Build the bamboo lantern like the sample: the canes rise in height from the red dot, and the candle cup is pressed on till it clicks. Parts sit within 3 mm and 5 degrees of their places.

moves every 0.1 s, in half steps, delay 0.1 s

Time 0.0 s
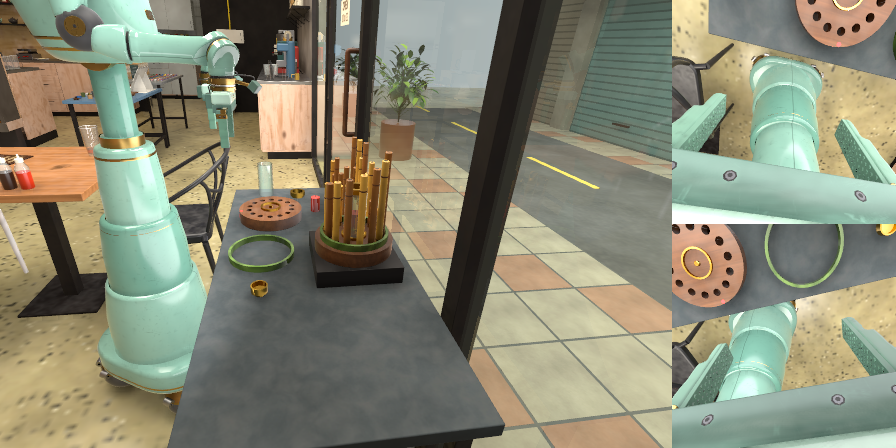C526 R430562500500600500514500401110e362497481 L403564568501600500514500401110e337497595

hold
L491498515
L481498540
L467496567
L456494586
L447488592
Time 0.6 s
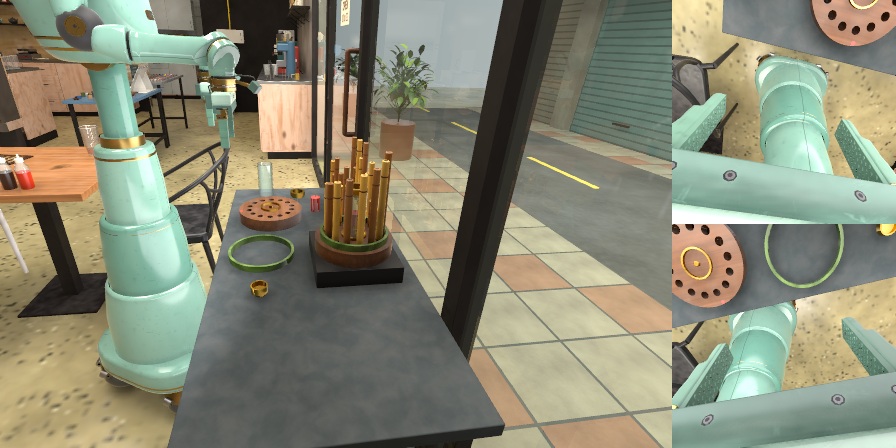C526 R430562500499600500514500401110e362497481 L398564578501600500514500401110e331497600

L441482593
L436476585e433482563
L432468577
L437466565
L446470554
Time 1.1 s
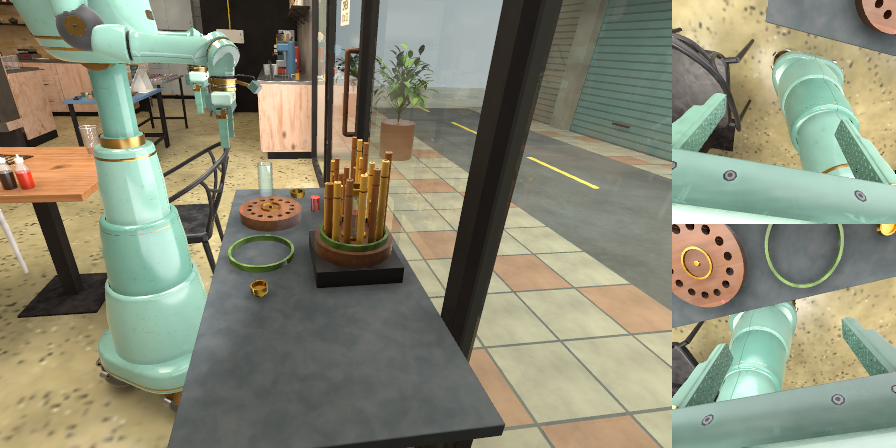C526 R430562500499600500514500401110e362496481 L382557601501600500514500401110e313494616

L459480539
L474486524
L487492513
hold
hold
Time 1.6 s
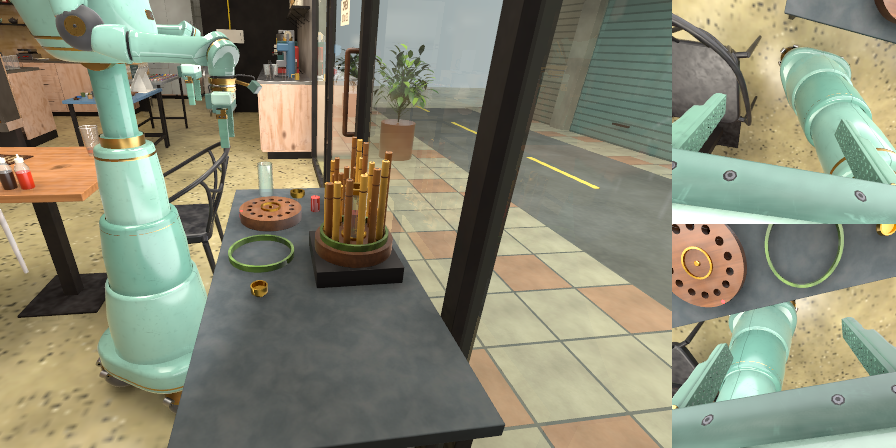C526 R430562500500600500514500401110e362496481 L374553609501600500514500401110e303489623

hold
B501498499
B504494495
B508488489
B512482484
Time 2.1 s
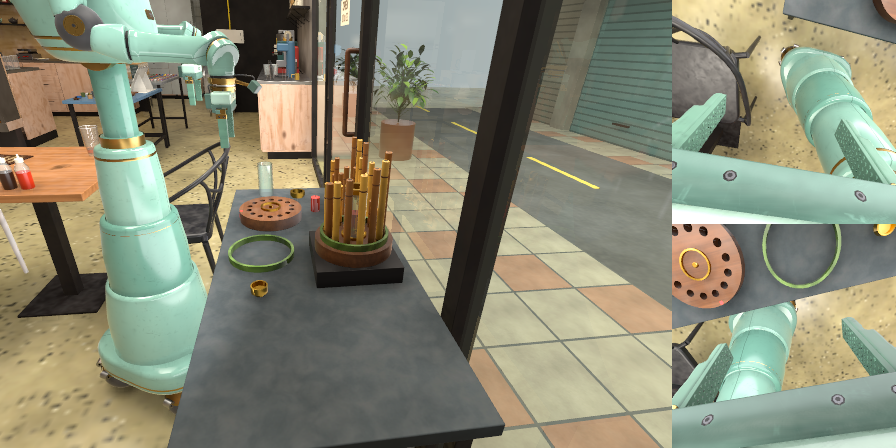C526 R431562498500600500513500401110e362496480 L376553607501600500513500401110e305489622

B516477480
B520471475
B523466470
B526461466
B528457463
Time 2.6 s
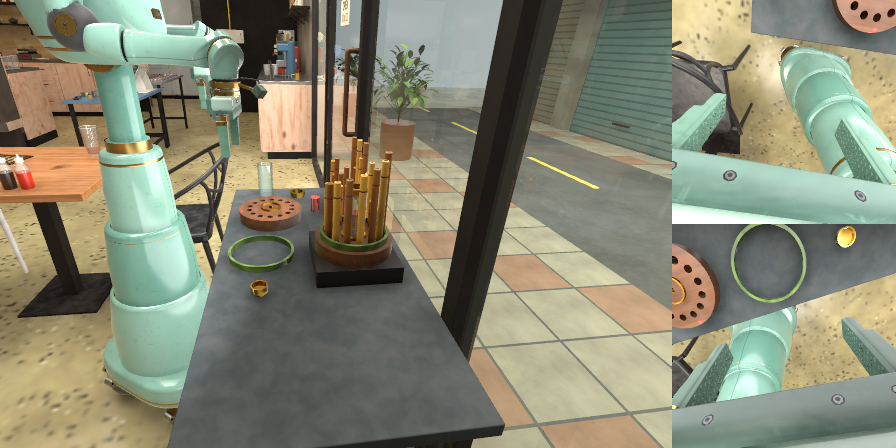C526 R439562476500600500504500400110e368496465 L394553589501600500504500400110e322489612

B530454461
B532452459
B533450457
B533449456
B533449456
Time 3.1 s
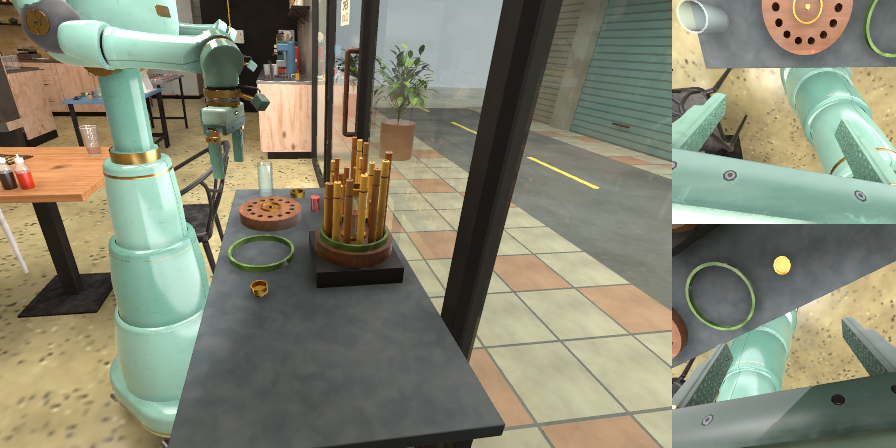C526 R447562437499600500489500401110e375496439 L420553556500600500489500401110e352489591

B533449457
B533450458
B531453459
B529456462
B527460465
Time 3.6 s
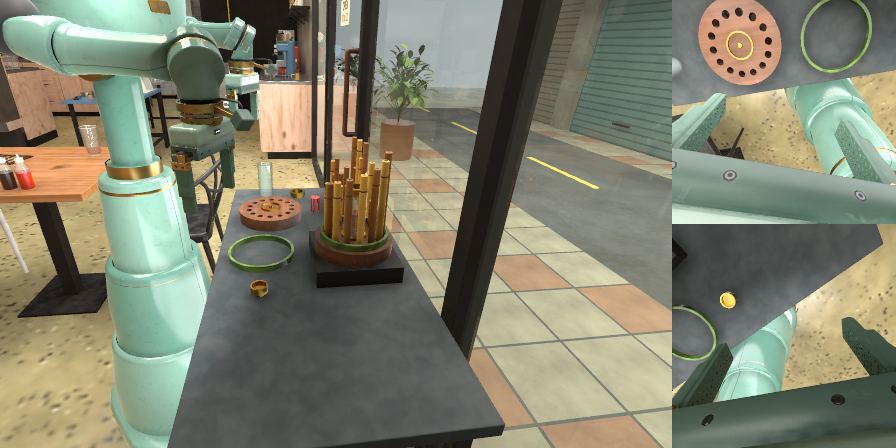C526 R449563396499600500473500404110e378496409 L441553518500600500473500404110e379489563

B524464469
B521468473
B518474477
B514480482
B510485488
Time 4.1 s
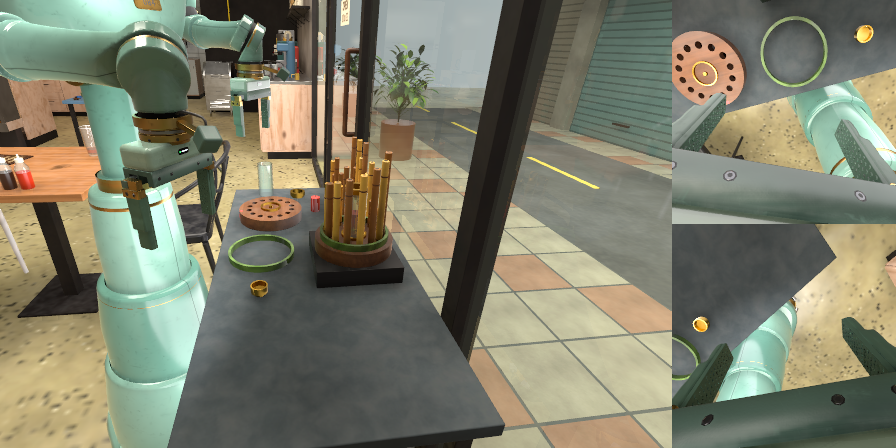C526 R447563369500600500463500407110e378496388 L451553492500600500464500407110e396489541

B506491493
hold
hold
hold
hold
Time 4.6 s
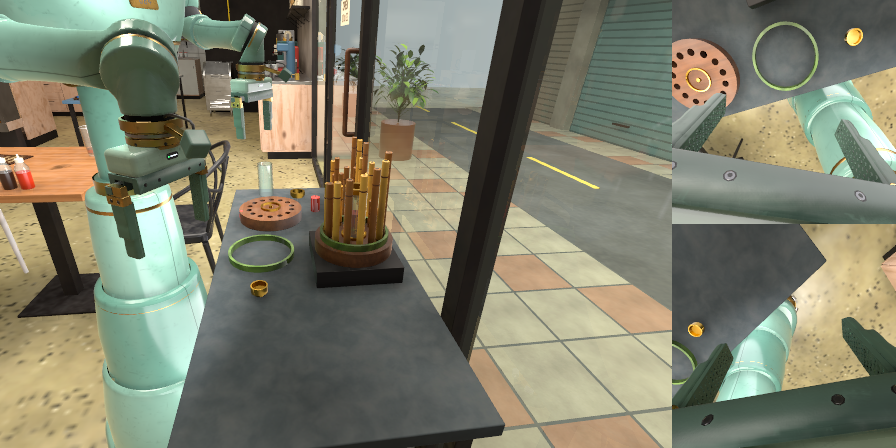C526 R446562365500600500462500408110e377496383 L453553487501600500462500407110e399489536

hold
hold
R500502500 L500502500
R500510502e500510500 L500510502e498512498
R500520500e500522500 L500520502e496522496
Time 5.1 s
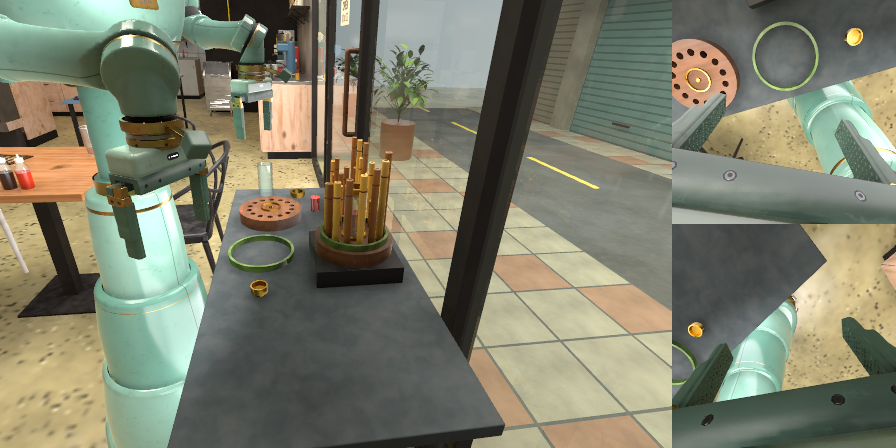C526 R446563365500600500462500408110e377496383 L453553487501600500462500408110e399489536

R498528500e498532500 L498528500e496532496
R500534500e498538500 L500534498e498538498
R500544500e500542500 L500544500e498542498
R500550500e502542498 L500550500e498544496
R500550500e502542498 L500552500e498542496
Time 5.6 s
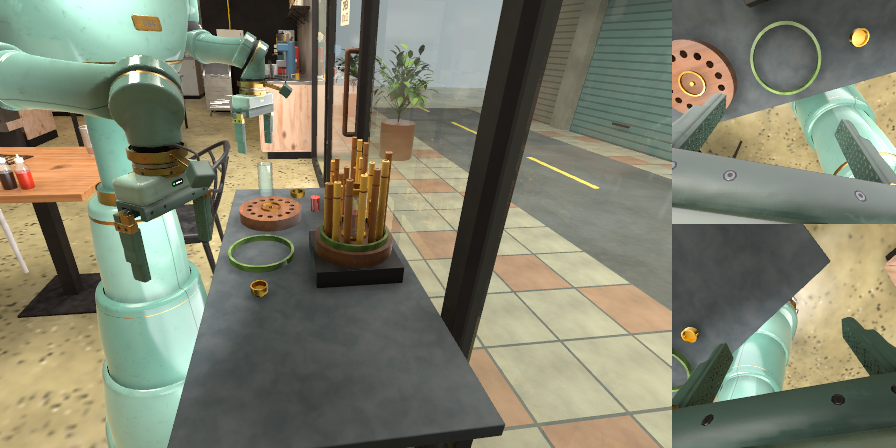C526 R446573365499600500462500408110e377505383 L453563487500600500462500407110e398497535

R500546500e500542500 L500546500e500542498
R500544500e500542500 L500542500e498542500
R498542500e500542500 L498542500e498542498
R498540500e498542500 L498540500e498542498
R500540500e500542500 L500540500e498542498
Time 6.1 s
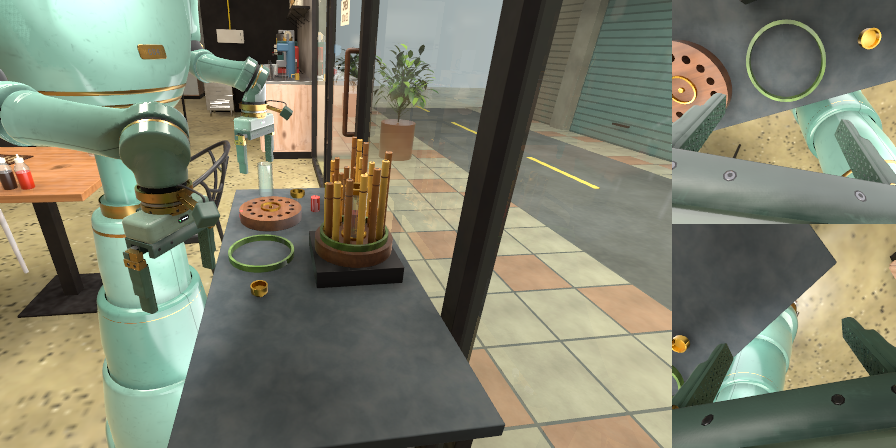C526 R446585365499600500462500408110e377516383 L453576487500600500462500407110e398509534

R500538500e500542500 L500538500e498542498
R500540500e500542500 L500542500e498542498
R500542500e500542500 L500540500e498542498
R500544500e500542500 L500542500e500542498
R500540500e500542500 L498540500e498542498
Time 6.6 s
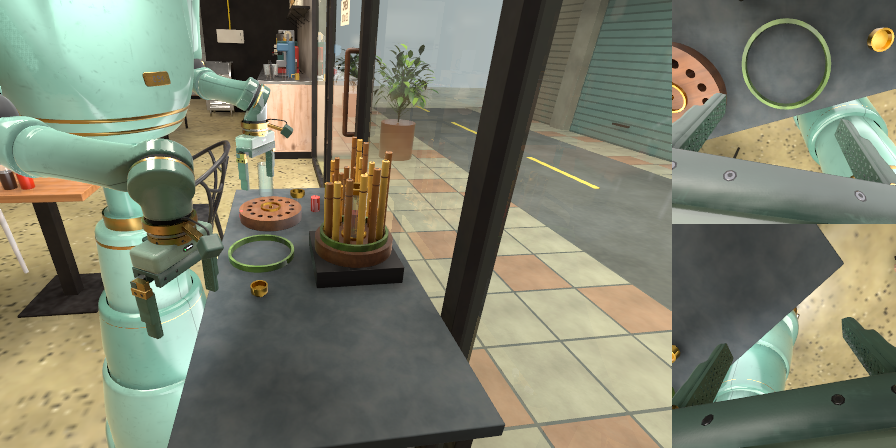C526 R446596365500600500462500408110e377527383 L453587487501600500462500407110e398520534

R500542500e500542500 L498542500e498542498
R498540500e500542500 L500540500e498542498
R498540500e500542500 L500542500e500542498
R500542500e500542500 L500542500e500542498
R500544500e502542500 L500542500e500542498
